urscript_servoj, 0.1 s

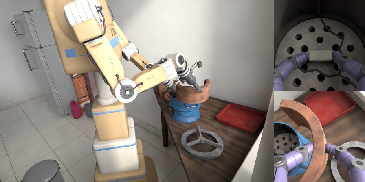R joints 14 4 -19 97 -23 -67 133, 491 -124 269, 58 24 -78, 11 -97 -21, 11, tips 0 -14 145, 0 14 146. L joints 27 -6 -65 48 18 -47 141, 474 56 117, 60 0 -80, -1 -100 0, 37, tips 0 27 146, 0 -26 146. Torso joints 685. Base. Camera 151 -916 682, 3 90 -43, 99 -8 -11
servoj([0.2379, 0.0763, -0.3383, 1.6904, -0.4086, -1.1677, 2.3278]) # right
rq_move(233) # right
set_thumb([0.000, -0.014, 0.145]) # right
set_index([0.000, 0.014, 0.146]) # right
servoj([0.4677, -0.0997, -1.1278, 0.8292, 0.3091, -0.8140, 2.4546]) # left
rq_move(181) # left
set_thumb([0.000, 0.027, 0.146]) # left
set_index([0.000, -0.026, 0.146]) # left
set_torso([0.685])
set_base([0.000, 0.000, 0.0000])

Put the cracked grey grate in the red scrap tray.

servoj([0.2341, 0.0710, -0.3265, 1.6959, -0.4197, -1.1689, 2.3292]) # right
rq_move(255) # right
set_thumb([0.000, 0.015, 0.127]) # right
set_index([0.000, -0.027, 0.118]) # right
rq_move(187) # left
set_thumb([0.000, 0.028, 0.146]) # left
set_index([0.000, -0.023, 0.146]) # left
set_base([0.000, 0.000, -0.0002])
